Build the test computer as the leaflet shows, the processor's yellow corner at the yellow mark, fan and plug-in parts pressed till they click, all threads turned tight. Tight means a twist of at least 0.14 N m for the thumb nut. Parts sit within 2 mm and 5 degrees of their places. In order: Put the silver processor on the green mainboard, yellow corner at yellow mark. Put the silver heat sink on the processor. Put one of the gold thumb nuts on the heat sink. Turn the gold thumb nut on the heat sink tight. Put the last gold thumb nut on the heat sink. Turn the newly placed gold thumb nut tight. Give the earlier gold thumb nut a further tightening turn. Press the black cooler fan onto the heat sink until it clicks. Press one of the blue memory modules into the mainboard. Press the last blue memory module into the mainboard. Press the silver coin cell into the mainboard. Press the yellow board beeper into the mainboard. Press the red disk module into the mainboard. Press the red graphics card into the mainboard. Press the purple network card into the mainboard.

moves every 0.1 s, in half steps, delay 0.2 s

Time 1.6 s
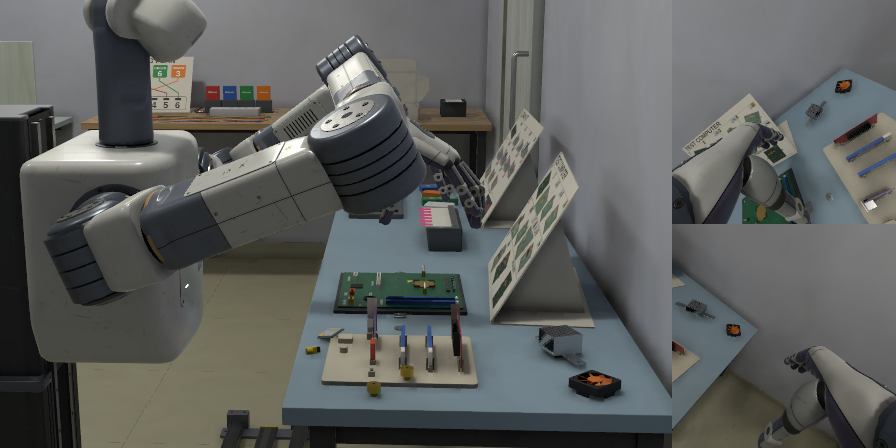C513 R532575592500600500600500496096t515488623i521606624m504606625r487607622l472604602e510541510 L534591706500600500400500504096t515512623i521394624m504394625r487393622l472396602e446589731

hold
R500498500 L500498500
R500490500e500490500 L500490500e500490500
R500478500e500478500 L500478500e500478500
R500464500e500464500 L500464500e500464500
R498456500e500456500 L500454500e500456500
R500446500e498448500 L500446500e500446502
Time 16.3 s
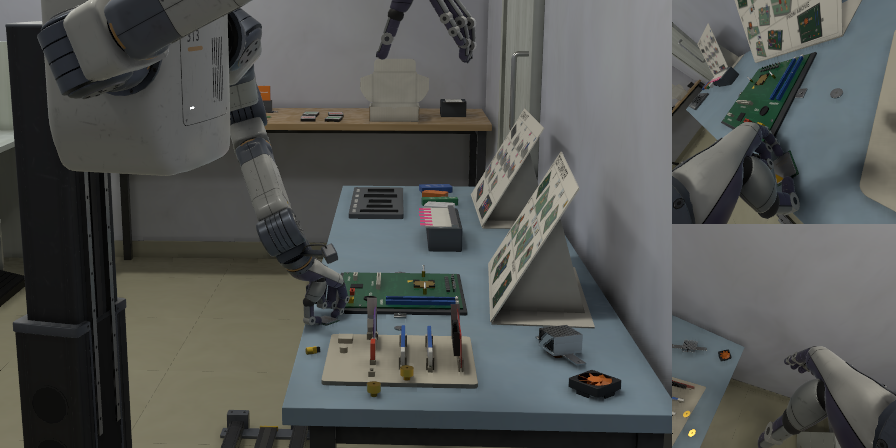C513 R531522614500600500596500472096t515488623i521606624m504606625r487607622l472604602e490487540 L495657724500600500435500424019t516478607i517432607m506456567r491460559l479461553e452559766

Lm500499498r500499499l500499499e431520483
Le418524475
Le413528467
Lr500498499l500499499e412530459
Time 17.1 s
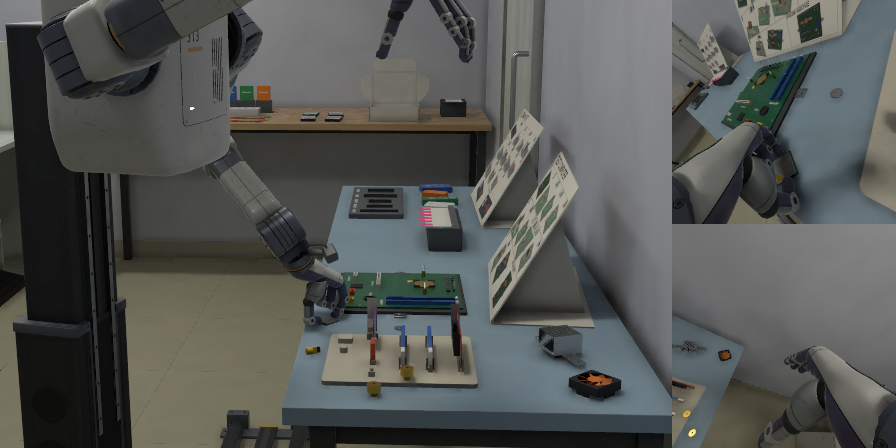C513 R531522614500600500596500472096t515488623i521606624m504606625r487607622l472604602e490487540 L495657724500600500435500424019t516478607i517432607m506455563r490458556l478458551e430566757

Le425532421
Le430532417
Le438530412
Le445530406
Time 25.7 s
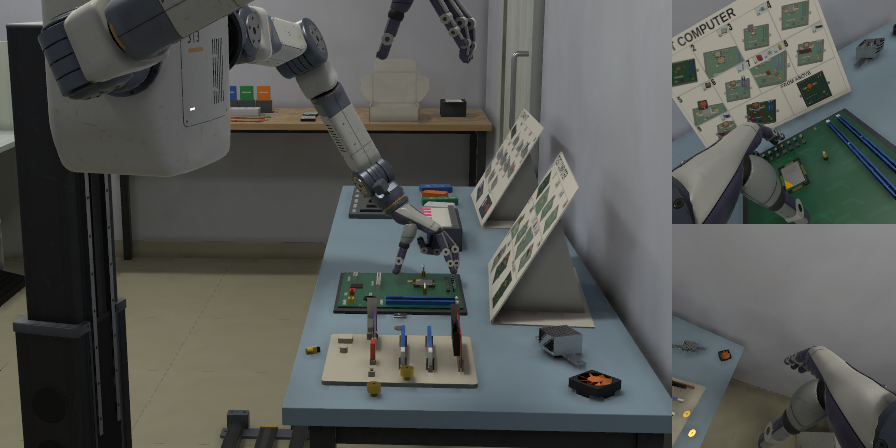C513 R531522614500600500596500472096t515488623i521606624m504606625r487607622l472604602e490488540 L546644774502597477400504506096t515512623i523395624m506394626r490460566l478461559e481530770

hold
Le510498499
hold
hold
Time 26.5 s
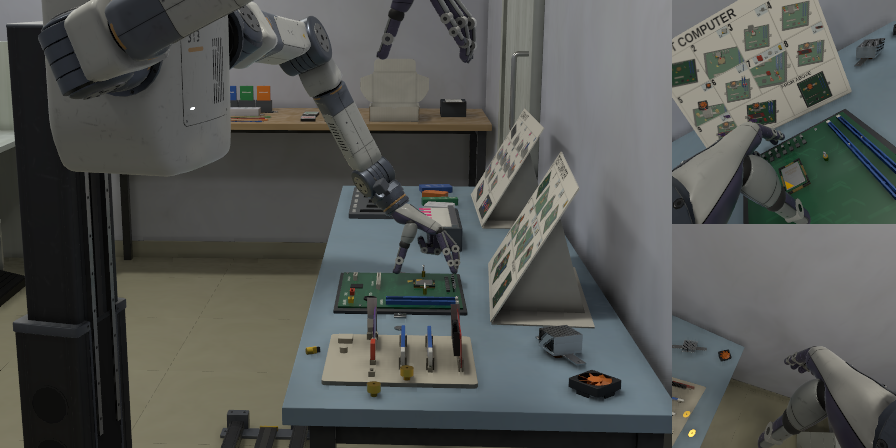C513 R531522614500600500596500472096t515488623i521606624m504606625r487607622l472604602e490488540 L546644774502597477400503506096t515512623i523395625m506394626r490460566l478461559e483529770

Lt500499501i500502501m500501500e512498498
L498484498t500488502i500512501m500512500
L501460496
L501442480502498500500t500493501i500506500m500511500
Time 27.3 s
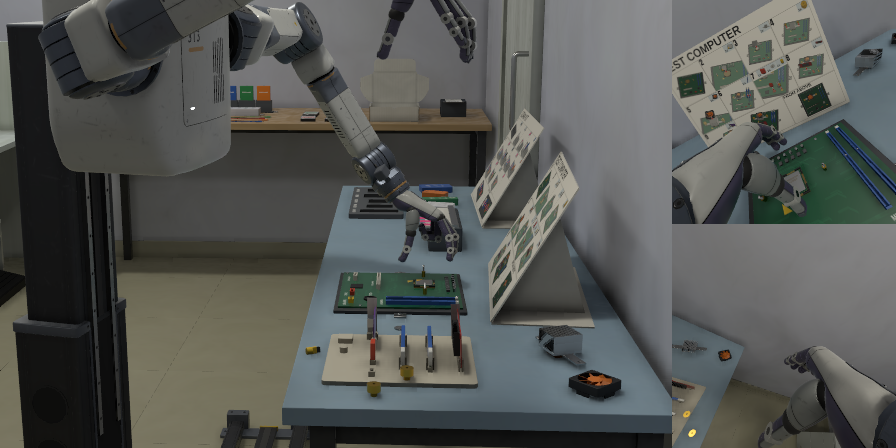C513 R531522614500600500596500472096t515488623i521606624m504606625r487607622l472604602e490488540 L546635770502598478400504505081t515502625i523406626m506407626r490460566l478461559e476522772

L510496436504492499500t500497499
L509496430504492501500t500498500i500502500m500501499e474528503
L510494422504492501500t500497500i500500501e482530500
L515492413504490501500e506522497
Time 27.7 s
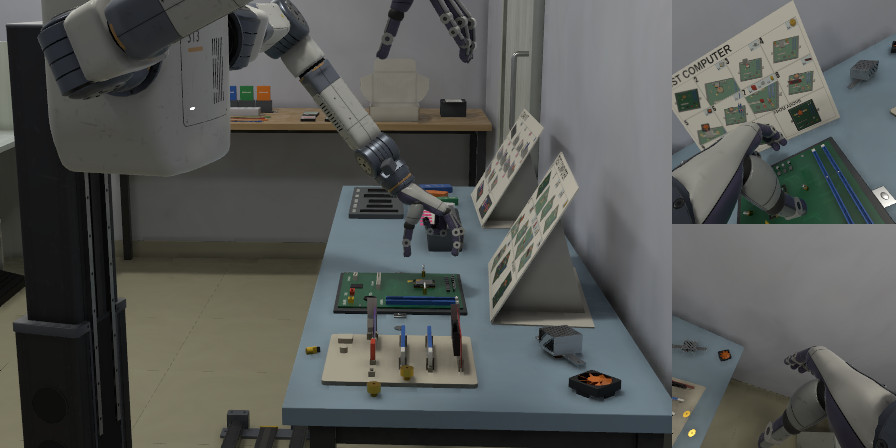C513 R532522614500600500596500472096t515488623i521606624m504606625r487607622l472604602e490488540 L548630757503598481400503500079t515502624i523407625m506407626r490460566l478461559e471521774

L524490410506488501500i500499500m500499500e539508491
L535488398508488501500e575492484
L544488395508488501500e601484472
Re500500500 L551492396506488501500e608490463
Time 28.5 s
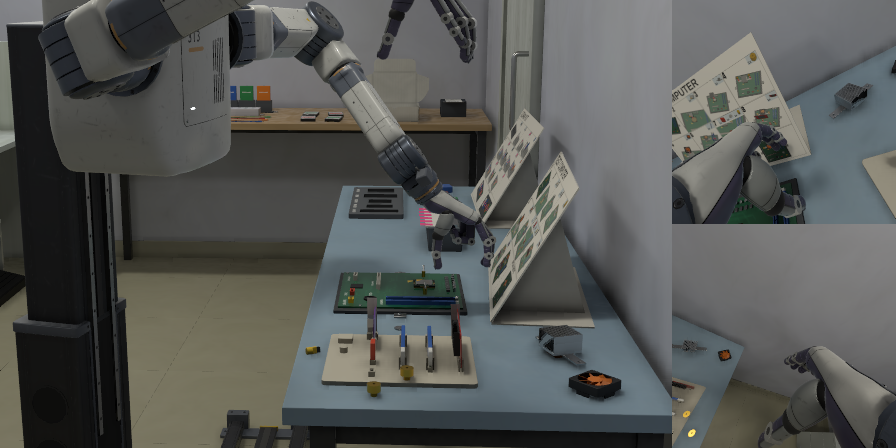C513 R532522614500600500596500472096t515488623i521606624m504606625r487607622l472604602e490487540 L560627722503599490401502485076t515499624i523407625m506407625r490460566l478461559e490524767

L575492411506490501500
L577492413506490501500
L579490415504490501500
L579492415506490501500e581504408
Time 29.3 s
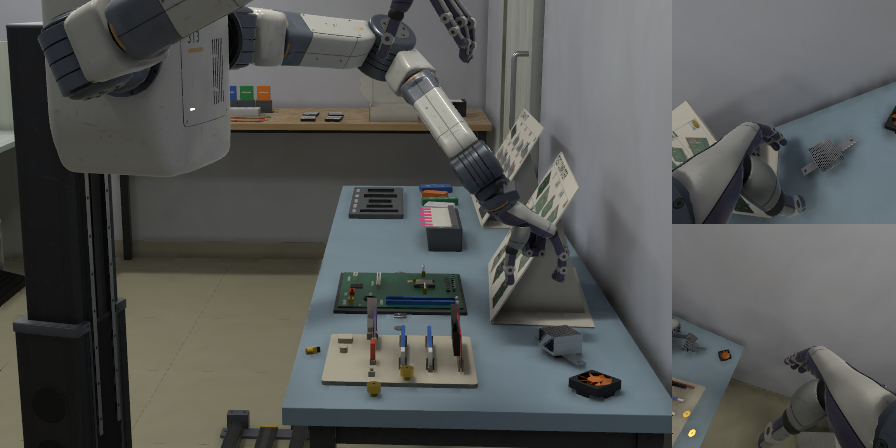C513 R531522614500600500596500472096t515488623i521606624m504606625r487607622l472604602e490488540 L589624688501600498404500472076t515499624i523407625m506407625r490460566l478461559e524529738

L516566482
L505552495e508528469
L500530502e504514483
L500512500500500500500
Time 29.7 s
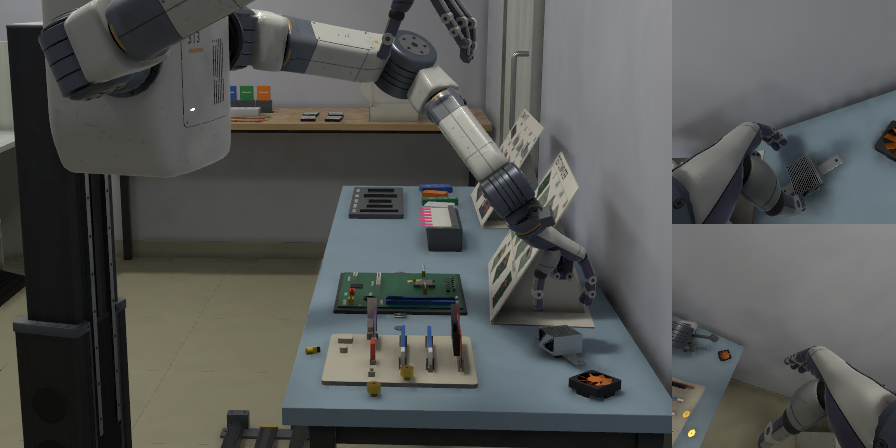C513 R532522614500600500596500472096t515488623i521606624m504606625r487607622l472604602e490488540 L597633679500600499405500468076t515499624i523407625m506407625r490460566l478461559e531536724

L500502500
hold
hold
hold
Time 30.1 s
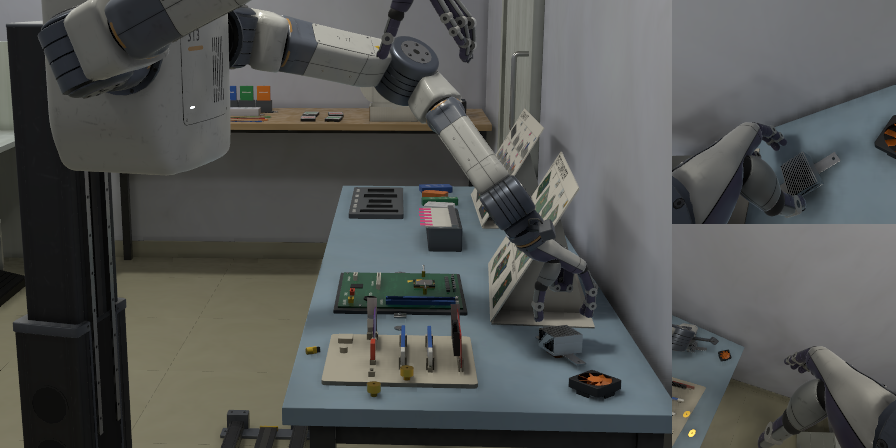C513 R531522614500600500596500472096t515488623i521606624m504606625r487607622l472604602e490487540 L597637679500600499405500468076t515499624i523407625m506407625r490460566l478461559e531538722

L498518502500502500500
L498536500502504500500
L498546500
L500542500500504500500t500493500i500506500m500505500
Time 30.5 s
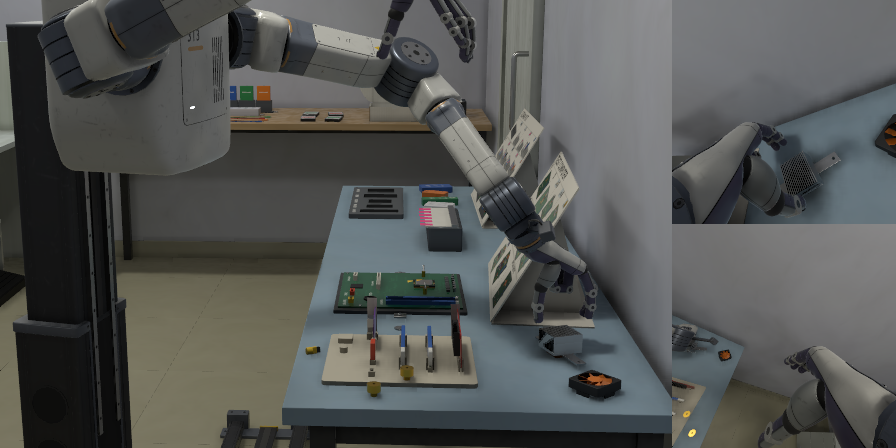C513 R531522614500600500596500472096t515488623i521606624m504606625r487607622l472604602e490487540 L597639679500600499405500469076t515499624i523407625m506407625r490460566l478461559e531538722

L500536500
L500526500i500506500m500505500
L500514498t500494500i500506500m500505500
Lt500495500i500506500m500505500
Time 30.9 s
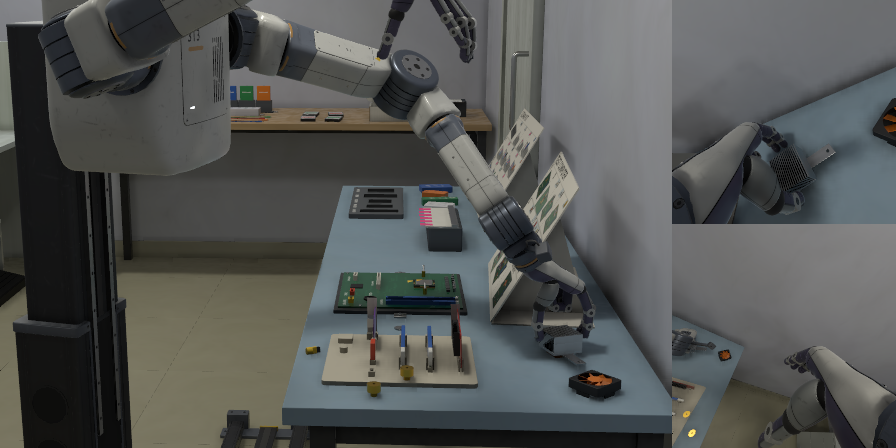C513 R532522614500600500596500472096t515488623i521606624m504606625r487607622l472604602e490487540 L597646679500600500404500471066t515493624i523413625m506412625r490460566l478461559e531544719

Lt500495500i500505500m500505500
Lt500496500i500505500m500505500
Lt500496500i500505500m500505500
Lt500501500i500505500m500505500
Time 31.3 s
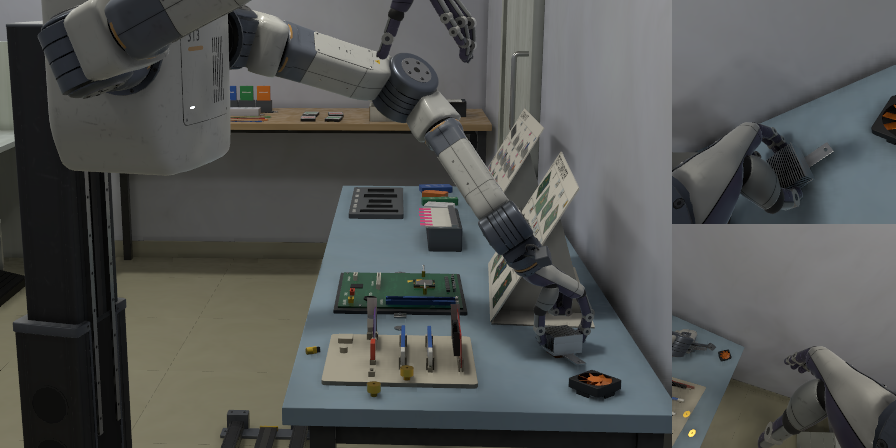C513 R531522614500600500596500472096t515488623i521606624m504606625r487607622l472604602e490487540 L597648679500600500404500471055t515488624i523419625m506417625r490460566l478461559e531545718

Li501500500m500505500
Lt500495500i500502500m500501500
Lt501483499i500505500m500504499r500500498l501500499
Lt501473496i499511499m500508498r500500497l501500497
Lt502473495i499513498m500511497
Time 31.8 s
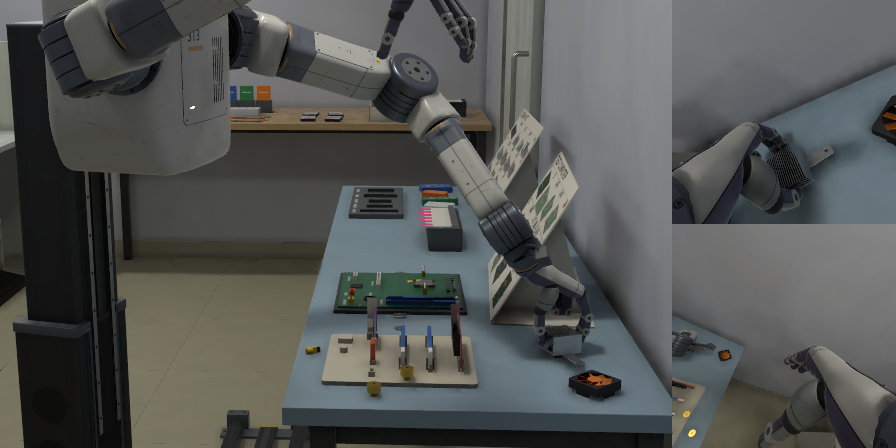C513 R532522614500600500596500472096t515488623i521606624m504606625r487607622l472604602e490487540 L597647679500600500404500471052t515489624i524421625m506422625r490460566l478461559e531545719

Lt502473494i499515497m500514496r500500497
Lr500500497l500500498
L500488502l500500498
L500468500r499500497l500499498
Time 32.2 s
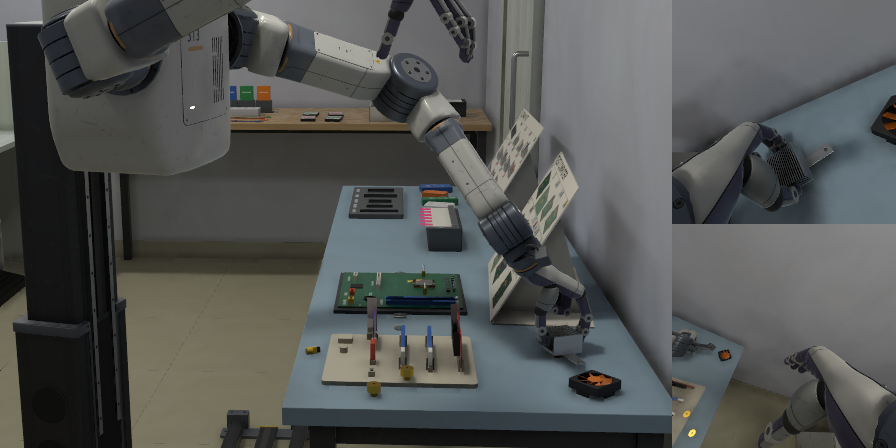C513 R531522614500600500596500472096t515488623i521606624m504606625r487607622l472604602e490487540 L597648679500600500404500471048t515485624i524422625m506422625r491460562l479461556e531545719

L500440500e505458522
L500414500r500499497l500499498e504444530
L497398506e498434543
L490394513e489436552
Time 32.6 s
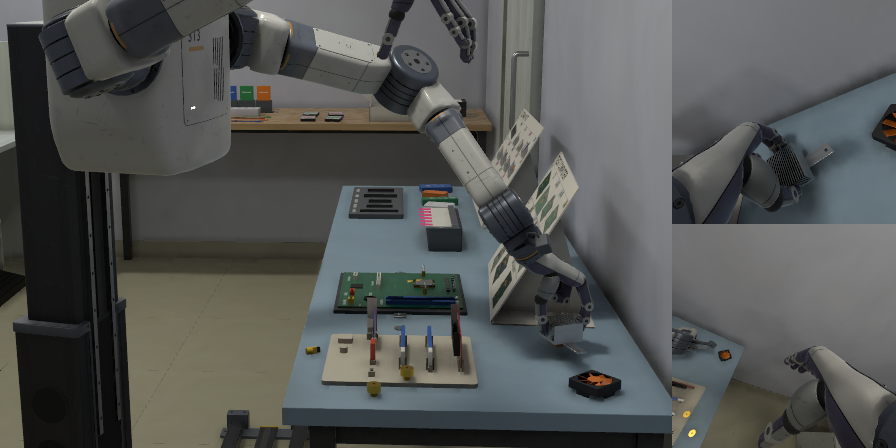C513 R532522614500600500596500472096t515488623i521606624m504606625r487607622l472604602e490487540 L597640679500600500404500471048t515485624i524422625m506422625r490460559l479460554e531541721

L474414534500504500500r500499498l500499498
L457446558500506500500
L440484581500508502500
L435500589500510502500m499513497r499498499
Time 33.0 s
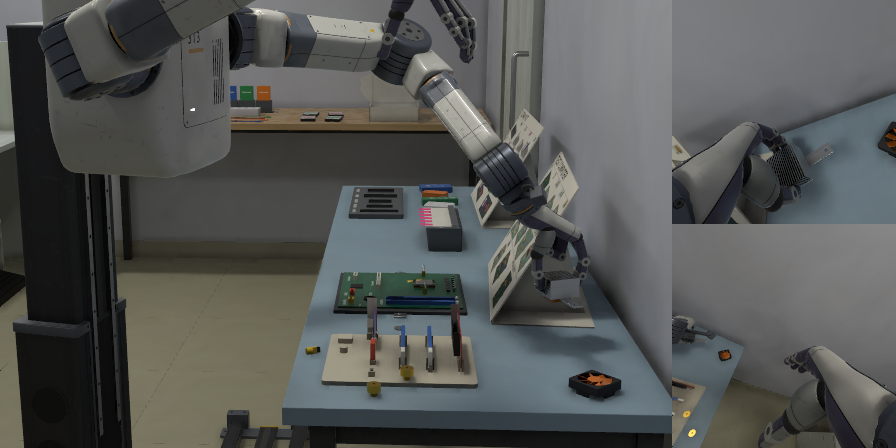C513 R532522614500600500596500472096t515488623i521606624m504606625r487607622l472604602e490488540 L594622683501600500404501472048t515485624i524422625m506422625r490459557l478459552e529529731

L434506592500510500500e434486581
L433508590500510500500
L433508590500510500500
L434510592500510502500
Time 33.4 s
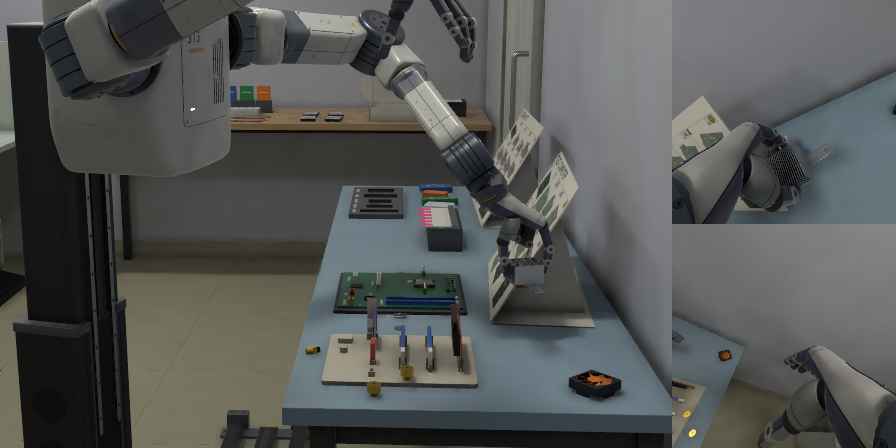C513 R532522614500600500596500472096t515488623i521606624m504606625r487607622l472604602e490488540 L582622700500600500402501478048t515485624i524422625m506422625r490457556l478458551e517527747

L436510595500510500500
L438510597500510500500
L442508597500510500500
L447508598500510500500
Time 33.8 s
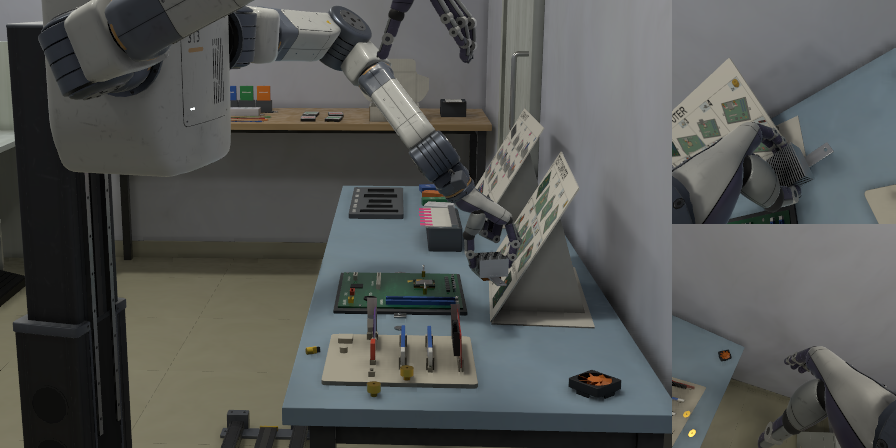C513 R532522614500600500596500472096t515488623i521606624m504606625r487607622l472604602e490488540 L569624718500600500401500485048t515485624i524422625m506422625r490457556l478458551e502525761

L451508597498510500500
L453510601498510500500
L457508603500510500500
L460508606500510500500
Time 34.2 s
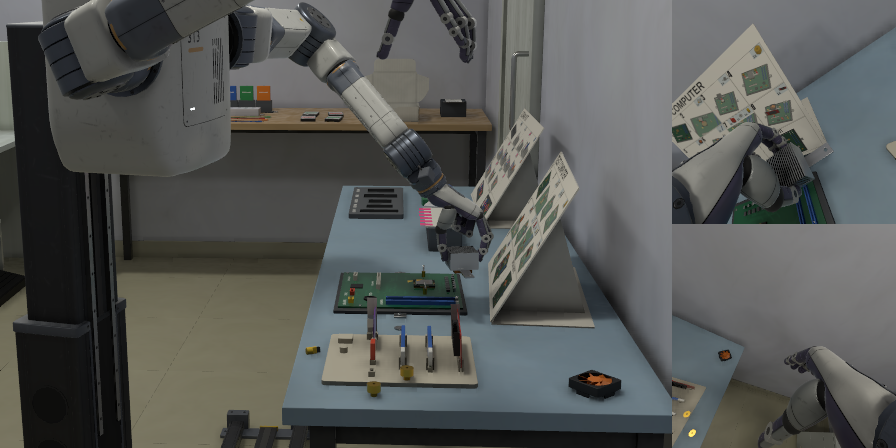C513 R532522614500600500596500472096t515488623i521606624m504606625r487607622l472604602e490488540 L559626736500600500400500492048t515485624i524422625m506422625r490457556l478458551e484524770

L462508606500510500500
L464510606500512500500
L465516602500512500500
L470524593500510500500
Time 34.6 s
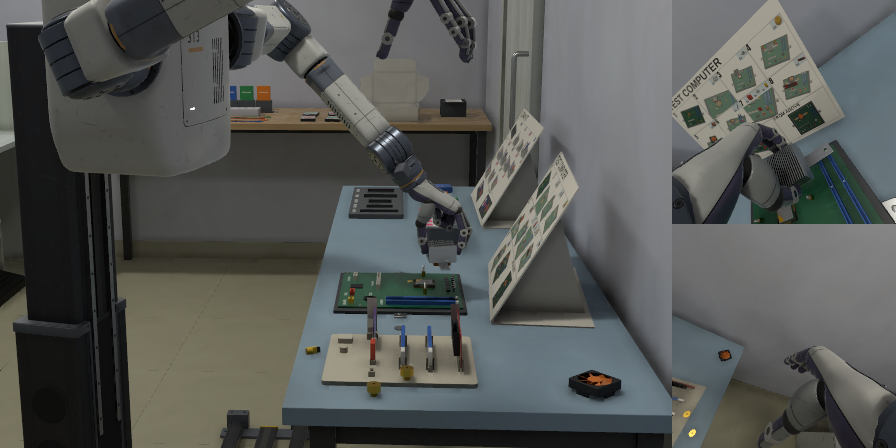C513 R531522614500600500596500472096t515488623i521606624m504606625r487607622l472604602e490488540 L551628757500600499400500499048t515485624i524422625m506422625r490457556l478458551e472522774

L475534572500506500500
L485540542
L496532517500502500500
L501516504
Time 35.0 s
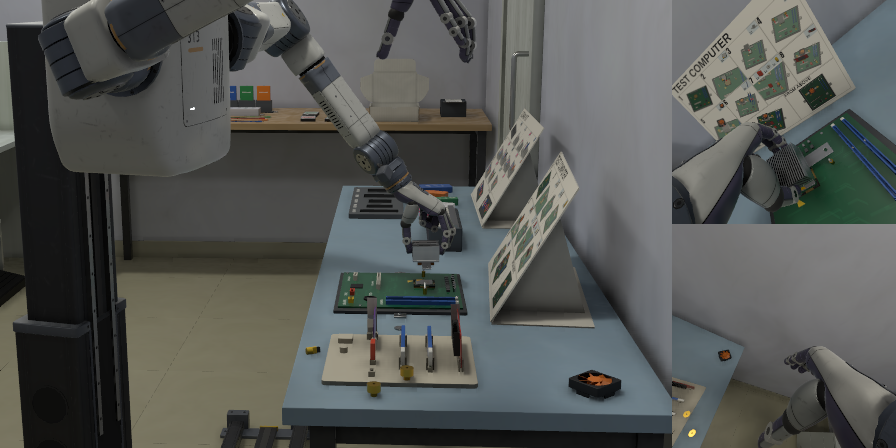C513 R532522614500600500596500472096t515488623i521606624m504606625r487607622l472604602e490488540 L545633773500600499400500505048t515485624i524422625m506422625r490457556l478458551e472519774

hold
hold
hold
hold
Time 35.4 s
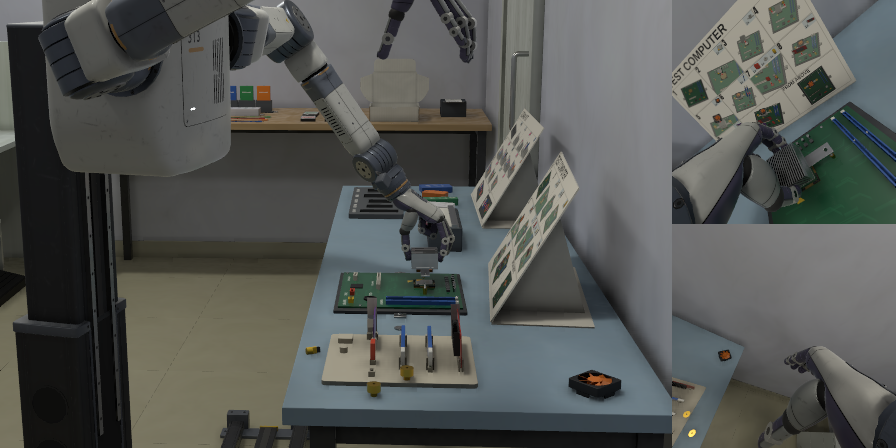C513 R532522614500600500596500472096t515488623i521606624m504606625r487607622l472604602e490488540 L545636774500600499400500506048t515485624i524422625m506422625r490457556l478458551e473522773

hold
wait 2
Le504496501
hold
Le508494501
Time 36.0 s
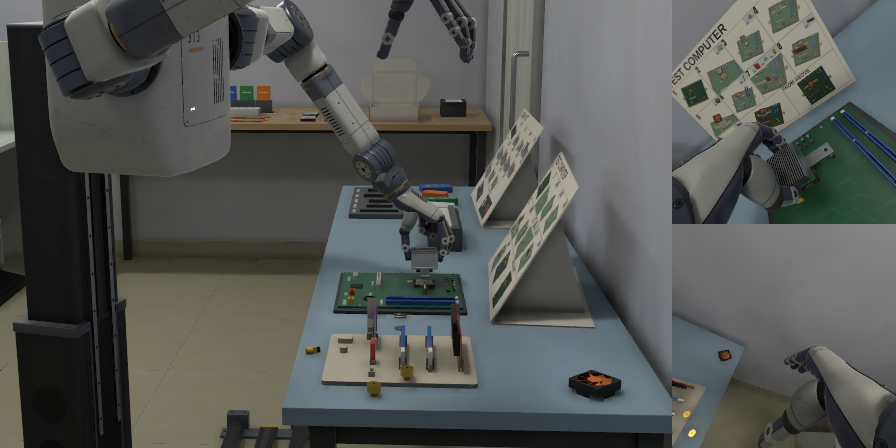C513 R532522614500600500596500472096t515488623i521606624m504606625r487607622l472604602e490488540 L545636774500600499400500506048t515485624i524422625m506422625r490457556l478458551e473522773

hold
Re500502500 Le510494499
hold
hold
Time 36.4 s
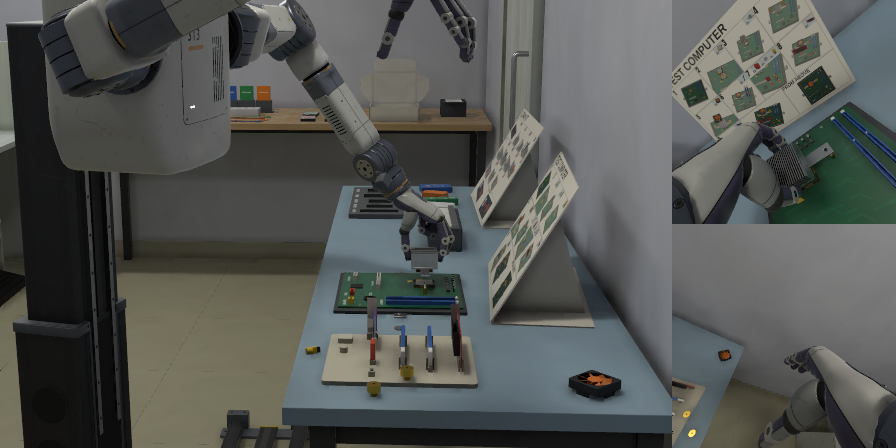C513 R532522614500600500596500472096t515488623i521606624m504606625r487607622l472604602e490487540 L545636774500600499400500506048t515485624i524422625m506422625r490457556l478458551e475522773

Re500500502 Le508494499
hold
hold
hold
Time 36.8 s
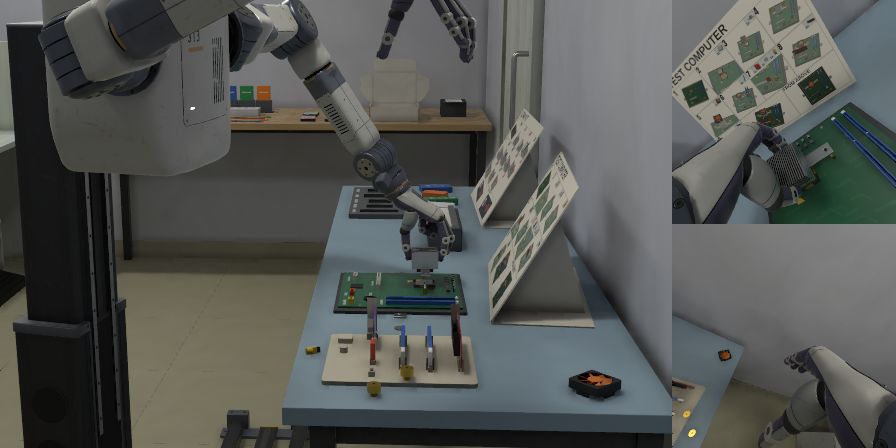C513 R531522614500600500596500472096t515488623i521606624m504606625r487607622l472604602e490488540 L545636774500600499400500506048t515485624i524422625m506422625r490457556l478458551e476521773

Re500500500 Le508496497
hold
L498502500502500500500
L504510497506500499500
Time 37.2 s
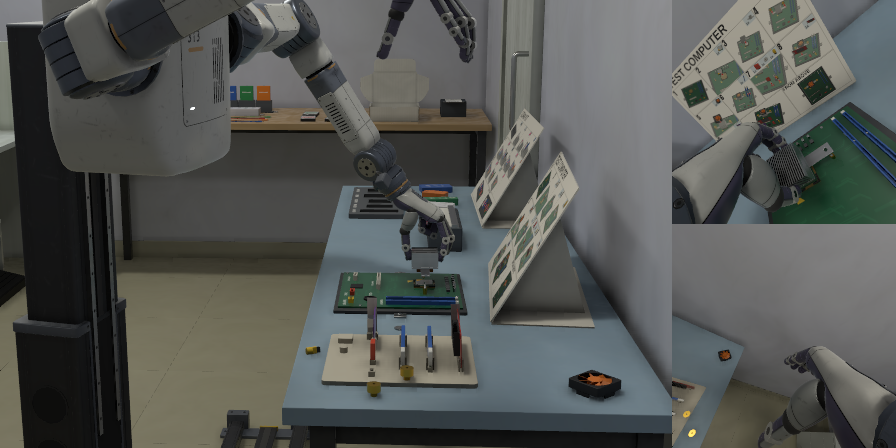C513 R531522614500600500596500472096t515488623i521606624m504606625r487607622l472604602e490488540 L545636774500600499400500506048t515485624i524422625m506422625r490457556l478458551e477520772

L501518494506500501500
L501518494
L498514500502500502500
L500512500t503473494i498514498
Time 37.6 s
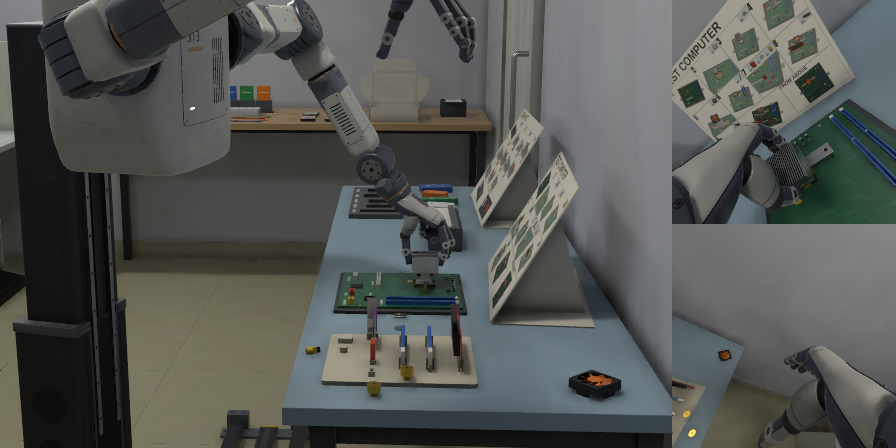C513 R531522614500600500596500472096t515488623i521606624m504606625r487607622l472604602e490488540 L545639774500600502400500506048t515485624i524422625m506422625r490457556l478458551e478521772

L500510500
L500510500
L500508500
hold
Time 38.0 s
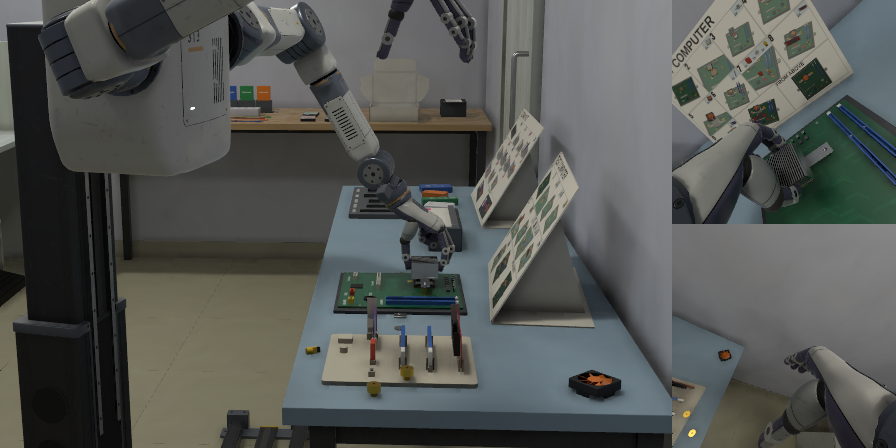C513 R531522614500600500596500472096t515488623i521606624m504606625r487607622l472604602e490488540 L545641774499600503400499506048t516485624i523422625m506422625r490457556l478458551e479523771

hold
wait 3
L500500500t501482497i499510499m500508498
Lt500496500i500502500m500502500
Lt500502500i500498500m500499500
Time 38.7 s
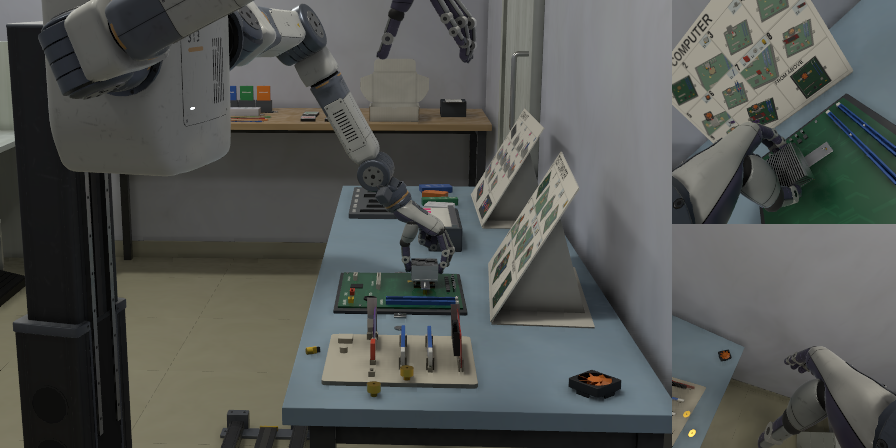C513 R532522614500600500596500472096t515488623i521606624m504606625r487607622l472604602e490488540 L545642773499600503400499506048t516485624i523422625m506422625r490457556l478458551e480524771

Lt500503500i500496500m500496500
Lt500506500i500493500m500493500r500501501l500500501
Lt500509500i500491500m500491500r500502504l500501504
Lt500506500i500495500m500494500l500501503
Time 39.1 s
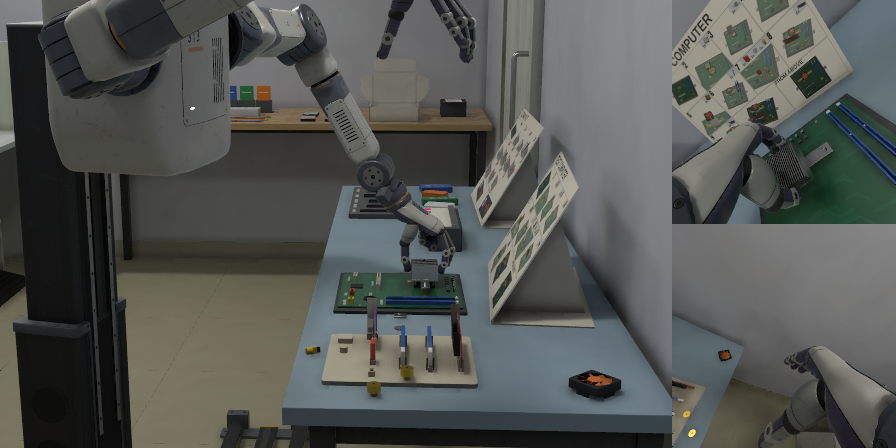C513 R531522614500600500596500472096t515488623i521606624m504606625r487607622l472604602e490488540 L545642773499600503400499506054t515488625i523419626m506419625r490457556l478458551e480524771

Lt500502500m501498500r500501506l501502505
Ll500500503
Lr500500504l500500503
Ll500500502
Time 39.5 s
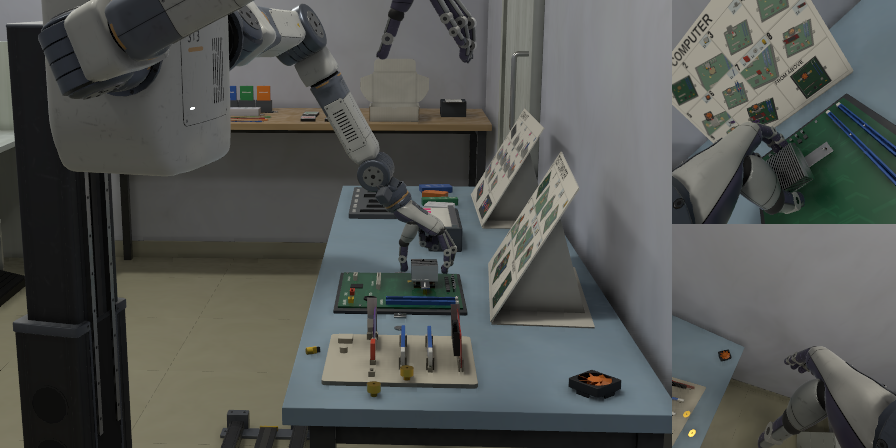C513 R531522614500600500596500472096t515488623i521606624m504606625r487607622l472604602e490488540 L545642773499600503400499506067t515495625i523412626m506412625r490459561l478460555e480524771

Lr500500502
Lr500500502l501500501
Ll501500501
L500486500r500501501
L500468500t500499500i500501500m500502500r500501501l500501501
L500444502t500489500i500511500m500512500l500501501
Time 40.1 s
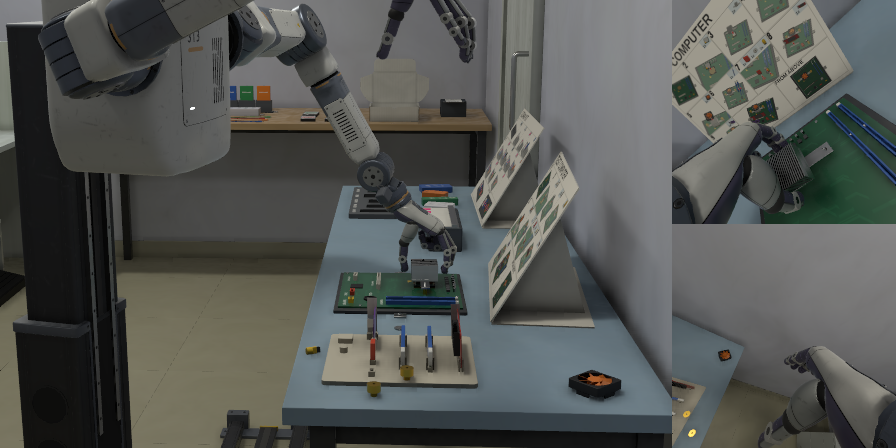C513 R531522614500600500596500472096t515488623i521606624m504606625r487607622l472604602e490488540 L545642773499600503400499506067t515494625i523412626m507413625r490459565l479460559e480524771

L498432500
L498444500t500490500i500511500m500512500
L500470498t500492500
Lt500497500i500505500
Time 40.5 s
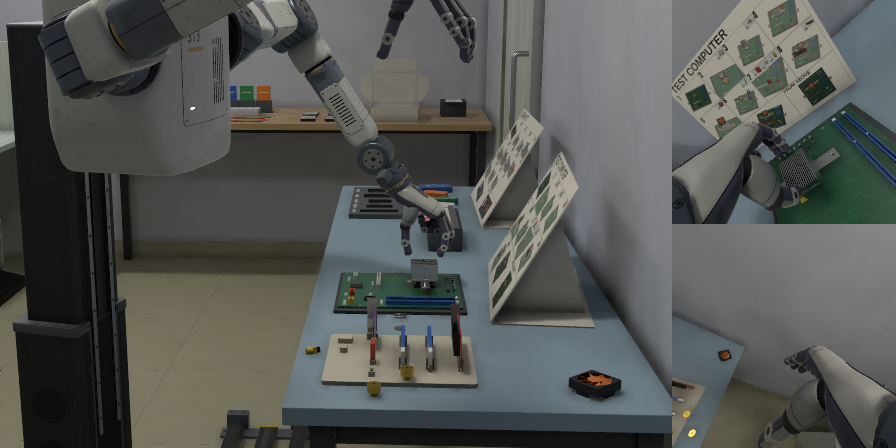C513 R531522614500600500596500472096t515488623i521606624m504606625r487607622l472604602e490488540 L545632774499600503400499506048t515485625i523422626m507423626r490460566l478461560e476518773

Lt500497500
Lt500498499i500503499m500502499
Li500501500m499500500
Lm500499500
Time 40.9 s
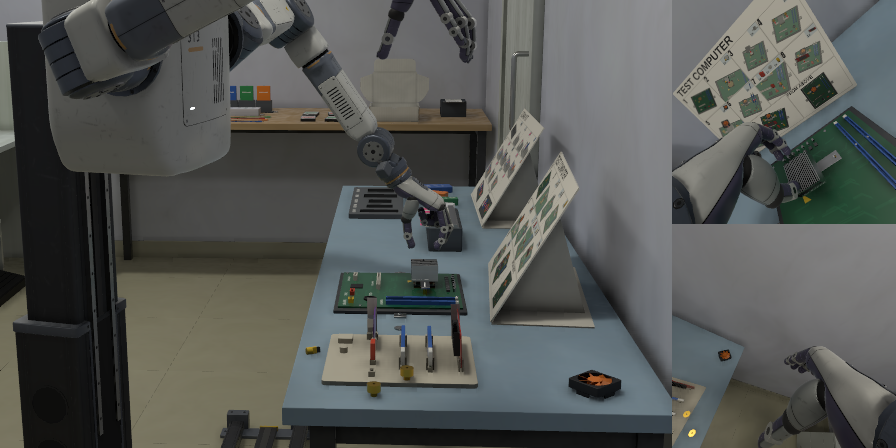C513 R532522614500600500596500472096t515488623i521606624m504606625r487607622l472604602e490488540 L545630774499600503400499506038t515480625i523428626m507428625r490460566l478461560e474515773

L500500498i500499500m500499500
L501502490500502500500
L503504477498504502500
Re498500500 L505506463497506504500e514502496
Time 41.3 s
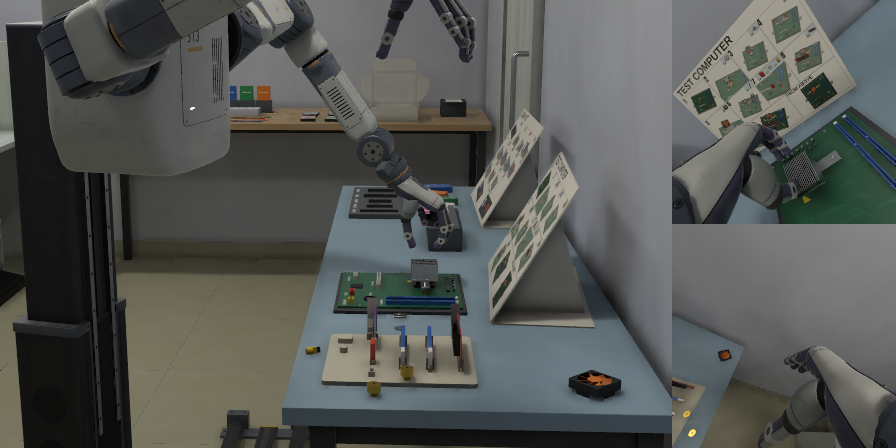C513 R531522614500600500596500472096t515488623i521606624m504606625r487607622l472604602e490488540 L545630773499600503400499506036t515478624i523428625m506428625r490460566l478461560e474515773

Re500498500 L505508449493508507500e518504496
Re500498500 L505512435493510509500e518508496
Re498500500 L504512421491512509500e516514496
L502512409489514510500
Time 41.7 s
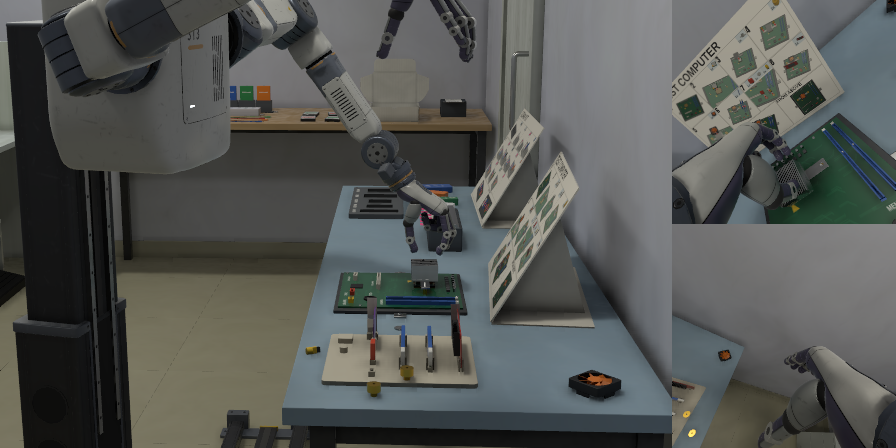C513 R531522614500600500596500472096t515488623i521606624m504606625r487607622l472604602e490487540 L546631766496600500401496510036t515478624i523428625m506428625r490460566l478461560e475516773

L499510399489514512500
L495508390490516513500
L493506384490518513500
L488502381489518512500
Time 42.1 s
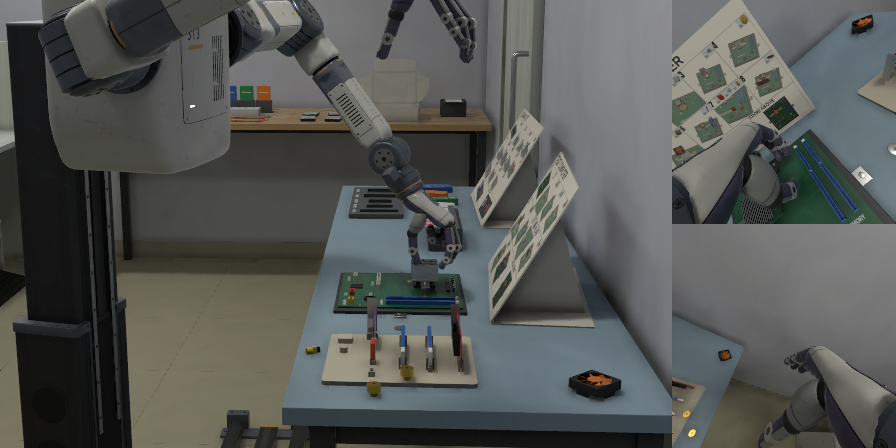C513 R531522614500600500596500472096t515488623i521606624m504606625r487607622l472604602e490487540 L546633748489599494403490520036t515478624i523428625m506428625r490460566l478461560e478519772

L482500381489516512500e515528494
L479494386489516512500e513528492
L477490390491514511500e511528492
L476482396493514509500e505528493
